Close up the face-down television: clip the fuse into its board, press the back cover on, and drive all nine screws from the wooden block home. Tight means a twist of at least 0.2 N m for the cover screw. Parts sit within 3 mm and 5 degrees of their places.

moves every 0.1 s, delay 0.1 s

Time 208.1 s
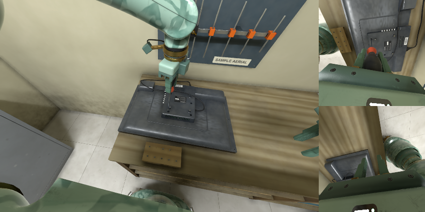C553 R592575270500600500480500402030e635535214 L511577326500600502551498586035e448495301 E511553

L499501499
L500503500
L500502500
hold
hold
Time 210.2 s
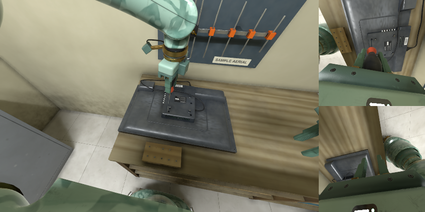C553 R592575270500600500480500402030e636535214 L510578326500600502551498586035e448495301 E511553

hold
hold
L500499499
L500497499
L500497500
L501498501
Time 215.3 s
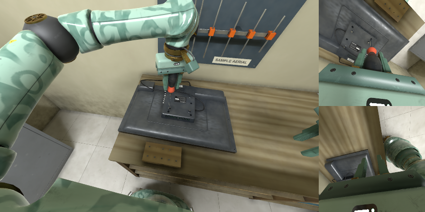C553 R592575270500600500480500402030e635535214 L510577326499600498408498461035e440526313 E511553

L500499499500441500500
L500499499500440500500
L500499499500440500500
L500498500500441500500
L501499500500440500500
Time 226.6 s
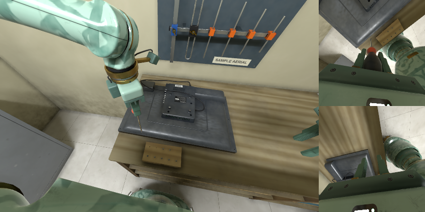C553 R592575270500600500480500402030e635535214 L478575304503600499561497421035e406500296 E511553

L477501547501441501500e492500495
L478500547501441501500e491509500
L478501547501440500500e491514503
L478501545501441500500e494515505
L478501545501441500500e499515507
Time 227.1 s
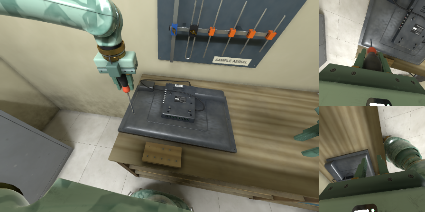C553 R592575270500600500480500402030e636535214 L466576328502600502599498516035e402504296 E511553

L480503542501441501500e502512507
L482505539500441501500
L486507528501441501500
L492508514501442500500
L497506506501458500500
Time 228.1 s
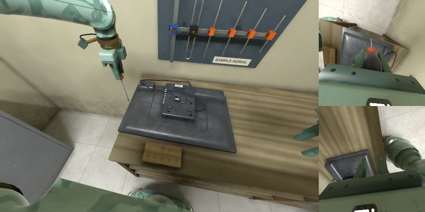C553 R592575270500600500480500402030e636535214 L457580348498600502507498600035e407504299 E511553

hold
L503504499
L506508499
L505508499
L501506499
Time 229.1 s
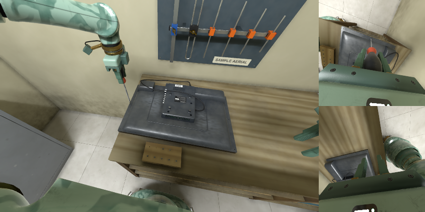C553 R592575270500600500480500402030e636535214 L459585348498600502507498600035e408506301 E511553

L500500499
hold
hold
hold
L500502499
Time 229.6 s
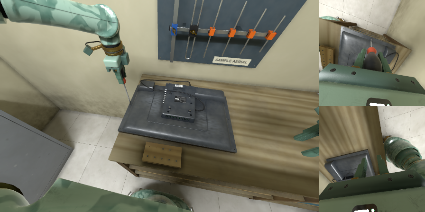C553 R592575270500600500480500402030e636535214 L459585348498600502507498600035e408506301 E511553

L500506499500504500500
L500505500500524500500
L500505500500547500500
L500505500500559500500e485525503
L499505500500563500500e486528502
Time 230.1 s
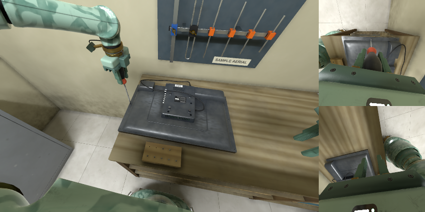C553 R592575270500600500480500402030e635535214 L459586348499600503557498582035e405512302 E511553

L499505500500563500500e489525502
L499505500500563499500e491521501
L500505500500563500500e495518502
L500505500500563500500
L500505500500563500500
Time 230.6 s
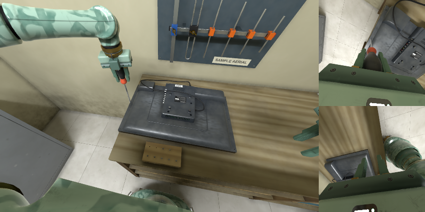C553 R592575270500600500480500402030e635535214 L459586348502600502599499484035e401521303 E511553

L499505500500563499500
L499505500500564499500
L499505500500562500500
L499505499500562500500
L499505499500562500500
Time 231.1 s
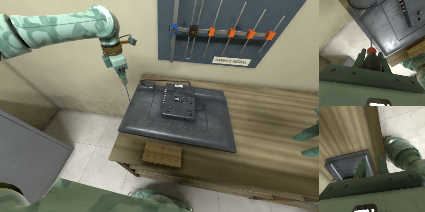C553 R592575270500600500480500402030e635535214 L459586348502600499530498405035e401529304 E511553

L499505499500563500500
L499505500500564500500
L499505500500563500500
L499505500500563500500
L499505500500562500500e502512501
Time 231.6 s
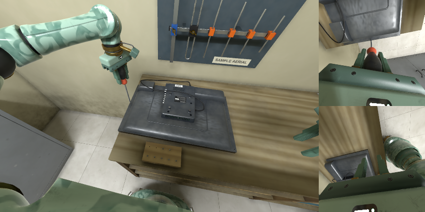C553 R592575270500600500480500402030e635535214 L459586348500600497428498431035e402536305 E511553

L499505500500563500500
L499505500500563500500
L498505500499563500500
L498505501499563500500
L499505501499563500500
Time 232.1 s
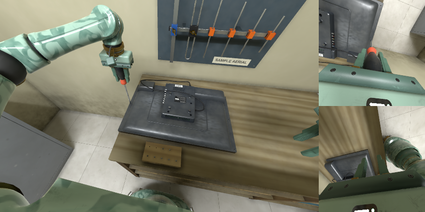C553 R592575270500600500480500402030e635535214 L459586348497600499406498535035e403542305 E511553

L499505500500563500500
L499505500500559500500
L499505500500539500500
L499505500500516500500
hold
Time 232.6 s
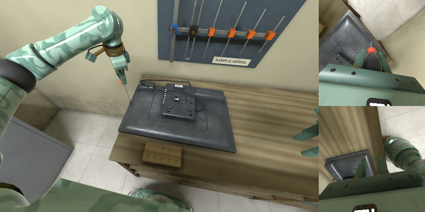C553 R592575270500600500480500402030e635535214 L459586348498600501457498590035e403547305 E511553

hold
L499500500
L500496500500497500500
L500496500500476500500
L500496499500453500500
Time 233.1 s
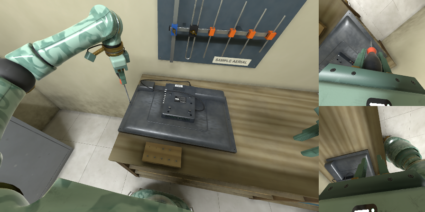C553 R592575270500600500480500402030e636535214 L459585348497600501446498584035e403546304 E511553

L500498499500442500500
L500499499500439500500
L500499499500438500500
L500499499500438500500
L500499499500439500500
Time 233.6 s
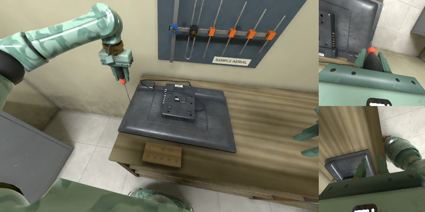C553 R592575270500600500480500402030e636535214 L459585348498600498400498491035e402538305 E511553

L500499499500439500500
L500499499500439501500
L501499499500439501500
L501499500500438500500
L500499500501439500500
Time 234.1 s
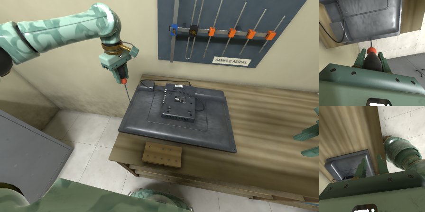C553 R592575270500600500480500402030e636535214 L459585347501600497464498407035e401531304 E511553

L500499500500439500500
L500499500500439500500
L500499500500438500500
L500499500500439500500e500485498
L500499500500438500500
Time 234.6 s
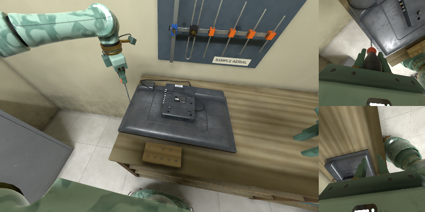C553 R592575270500600500480500402030e636535214 L459585348503600500567498426035e401525303 E511553

L500499500500438500500
L500499500500439500500
L500499499500438500500
L500499499501438500500
L499499500501438500500e506480499
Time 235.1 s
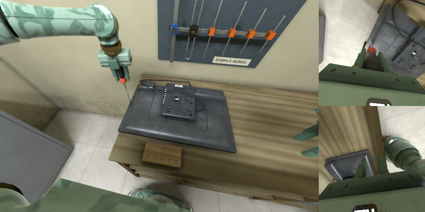C553 R592575270500600500480500402030e636535214 L459585348501600503596498528035e402517302 E511553

L499499500500438500500
L499499499500439500500
L500499499500439500500
L500499499500443500500
L500499499500463500500
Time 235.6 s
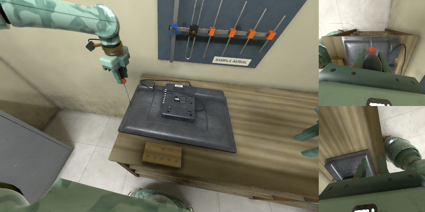C553 R592575270500600500480500402030e636535214 L459585348499600502520498598035e407508301 E511553

L499501499500486500500
L499502500500497500500
L500502500
L500501499
L500500499
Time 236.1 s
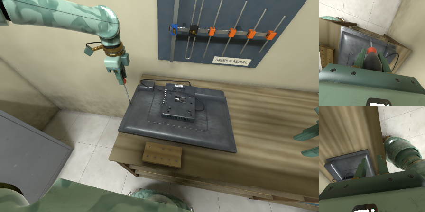C553 R592575270500600500480500402030e635535214 L459586348498600502507498600035e408507301 E511553

hold
hold
L500502500
L500504500500504500500
L500505500500525500500
L500505500500547500500
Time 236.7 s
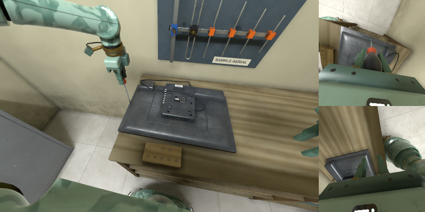C553 R592575270500600500480500402030e635535214 L459586348498600502512498599035e407509302 E511553

L500505500500560500500
L499505500500562499500
L499505500500563499500
L500505500500564500500e493516501
L500505500500563500500
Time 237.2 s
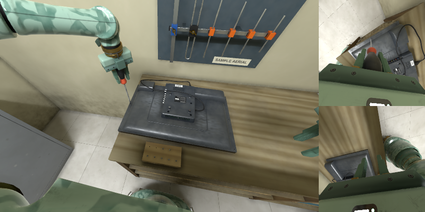C553 R592575270500600500480500402030e636535214 L459586348501600503592498539035e403517302 E511553

L500505500500563500500
L499505500500563499500
L499505500500563499500
L500505499500562499500
L500505499500563500500
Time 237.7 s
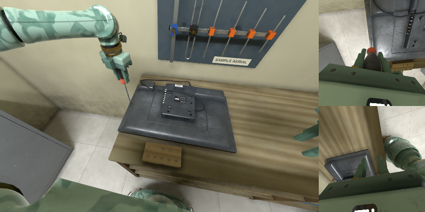C553 R592575270500600500480500402030e636535214 L459586348503600500575498434035e401525303 E511553

L499505499500563500500
L499505500500563499500
L499505500500564499500e500514501
L499505500500564500500e501512501
L499505500500563500500
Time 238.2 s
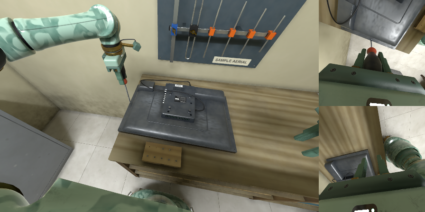C553 R592575270500600500480500402030e636535214 L459586348501600498473498404035e402531304 E511553

L499505500500562500500
L499505500500563499500
L499505500500563499500
L499505500500563500500
L499505500500564500500
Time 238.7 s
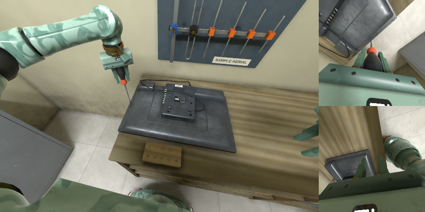C553 R592575270500600500480500402030e636535214 L459586348498600498402498480035e403538305 E511553

L499505501500564499500
L499505501499563499500
L499505501500563500500
L499504500500559500500
L499500500500538500500
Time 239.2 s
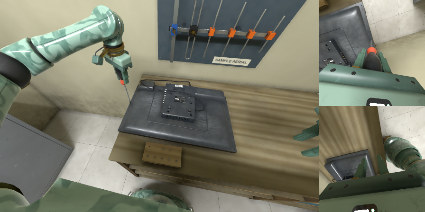C553 R592575270500600500480500402030e635535214 L459586348497600501439498579035e403545305 E511553

L499496500500512500500
L499496500500479500500
L500496499500453500500
L500498499500440500500
L500499499501439500500
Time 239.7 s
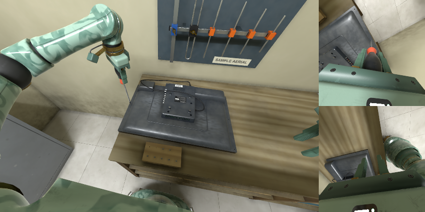C553 R592575270500600500480500402030e636535214 L459585348497600500424498564035e403541305 E511553

L500499499501439500500
L500499499500439500500
L500499499500438500500
L500499499500438500500
L501499499500439500500
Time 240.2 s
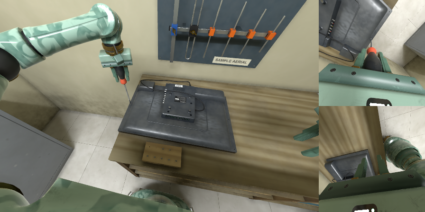C553 R592575270500600500480500402030e636535214 L459585347499600497408498460035e402534304 E511553

L501499500500438500500
L500499500500439500500
L500499500500439500500
L500499499500439500500e499484498
L500499500500438500500
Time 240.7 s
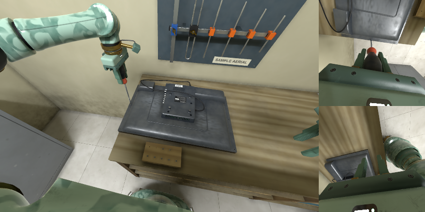C553 R592575270500600500480500402030e636535214 L459585348502600498495498400035e401528303 E511553

L500499500500438500500
L500499500500439500500
L500499500500438500500
L500499500500438500500
L500499500500439500500
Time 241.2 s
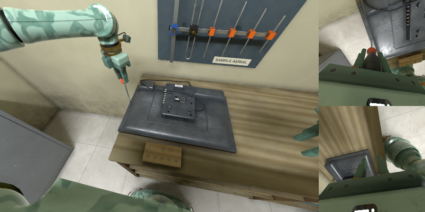C553 R592575270500600500480500402030e636535214 L459585348503600501588498452035e401521302 E511553

L500499500500438500500e506482499
L500499499500439500500
L499499499500438500500
L499499499500438500500e505489499
L499499500500438500500
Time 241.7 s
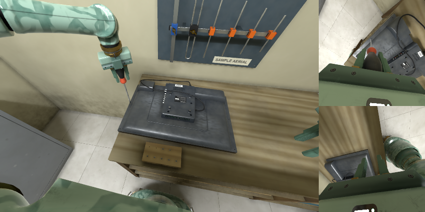C553 R592575270500600500480500402030e635535214 L459585348500600503582498558035e404512301 E511553

L500499500500439500500
L499499499500442500500
L500499499501463500500
L500500499501485500500
L500502499
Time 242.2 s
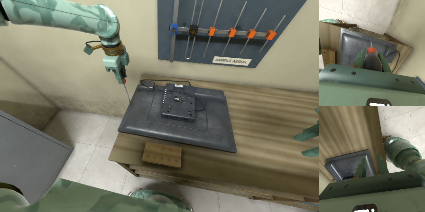C553 R592575270500600500480500402030e636535214 L459585348498600503508497600035e408507301 E511553

L500503499
hold
hold
hold
L500499500
L500498501
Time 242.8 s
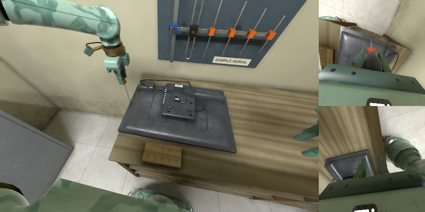C553 R592575270500600500480500402030e636535214 L459586348498600503507497600035e408507301 E511553

L499498500
L499499498
L499501498
L500502499
L500502500
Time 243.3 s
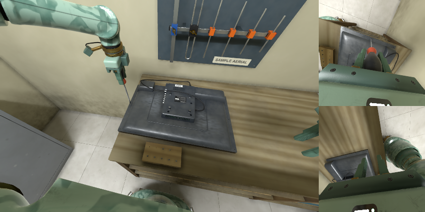C553 R592575270500600500480500402030e636535214 L459586348498600503507497600035e407508301 E511553

hold
hold
L500502500
L500504500500504500500
L500505500500524500500
L500505500500547500500
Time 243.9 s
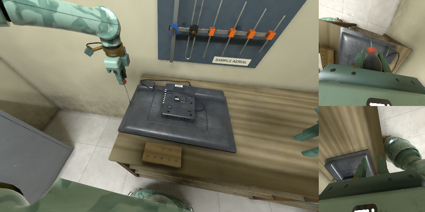C553 R592575270500600500480500402030e635535214 L459586348498600503520498598035e407509302 E511553

L500505500500560500500
L500505500500563500500
L500505500500562500500
L499505500500562500500
L499505500500563499500
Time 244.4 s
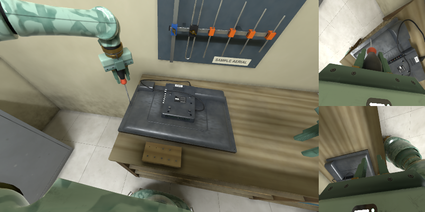C553 R592575270500600500480500402030e635535214 L459586348501600503596498528035e402518302 E511553

L499505500500563500500
L500505500500563500500
L500505500500563500500
L500505500500563500500
L499505500500563499500
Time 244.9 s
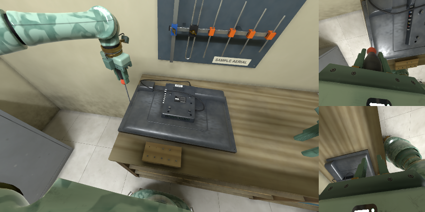C553 R592575270500600500480500402030e635535214 L459586348502600500567499426035e401526303 E511553

L499505500500562499500e499514501
L499505499500563499500e500512501
L499505499500563500500
L499505499500563500500
L499505500500563500500
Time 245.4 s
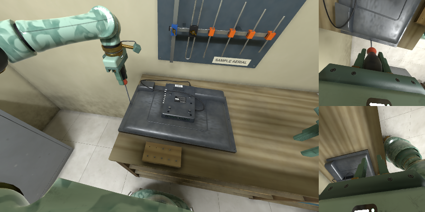C553 R592575270500600500480500402030e635535214 L459587348501600498463498407035e401532304 E511553

L499505500500563500500
L499505500500563500500
L499505500500563500500
L499505500500564500500
L499505500500564499500
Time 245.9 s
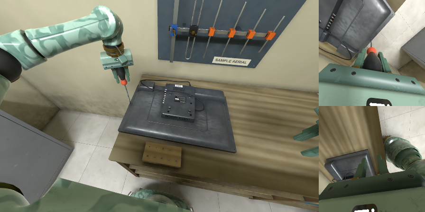C553 R592575270500600500480500402030e635535214 L459587348498600498400497492035e403539305 E511553

L499505501499563499500
L499505501499563500500
L499505500500563500500
L499504500500558499500
L499500500500539500500
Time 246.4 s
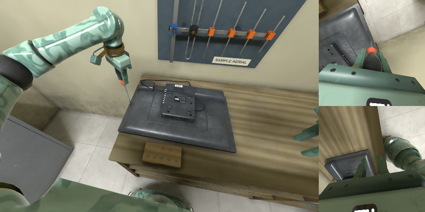C553 R592575270500600500480500402030e635535214 L459587348497600501447498585035e403546305 E511553

L500496500500512500500
L500496500500479500500
L500496499500453500500
L499498499500441500500
L499499499500439500500
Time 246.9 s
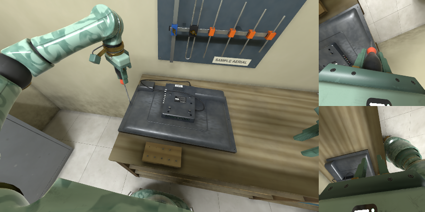C553 R592575270500600500480500402030e636535214 L459586348497600499417498556035e403542305 E511553

L500499499501438500500
L500499499501438500500
L501499499500439500500
L500499499500438500500
L501499499500439500500
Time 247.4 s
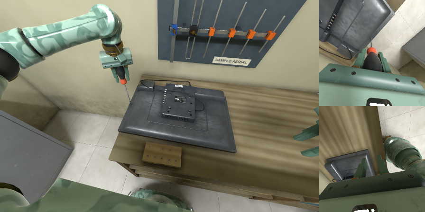C553 R592575270500600500480500402030e636535214 L459586347499600497413498450035e402535304 E511553

L501499499500438500500
L501499500500439500500
L500499500500438500500
L500499500500438500500
L500499500500438500500e499484498
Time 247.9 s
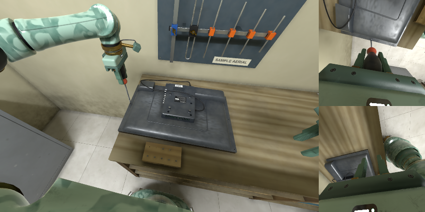C553 R592575270500600500480500402030e636535214 L459586348502600498506498400035e401529303 E511553

L500499500500438500500
L500499500500439500500
L500499500500439500500
L500499500500439500500
L500499500501438500500
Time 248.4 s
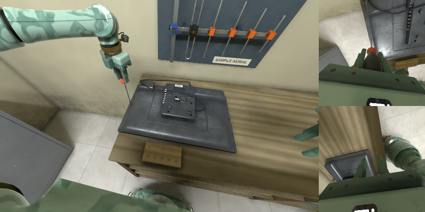C553 R592575270500600500480500402030e636535214 L459585348503600501592498462035e401521302 E511553

L500499500501439500500
L499499499500438500500e505482498
L499499499500438499500
L499499500500439500500
L499499500500439500500e507489500
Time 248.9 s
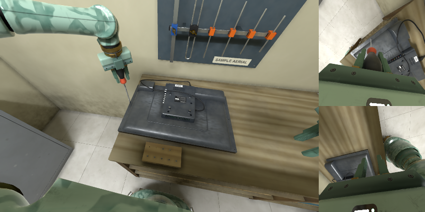C553 R592575270500600500480500402030e636535214 L459586348500600503575498566035e404513302 E511553

L500499499500438500500
L500499499501442500500
L500499499501463500500
L499501499500486500500
L499502499
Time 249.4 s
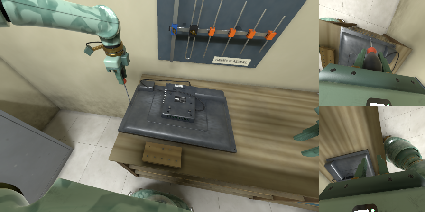C553 R592575270500600500480500402030e635535214 L459586348498600503507497600035e407508302 E511553

L500502500
L500501500500500500500
hold
hold
L500502499
L500504500500504500500
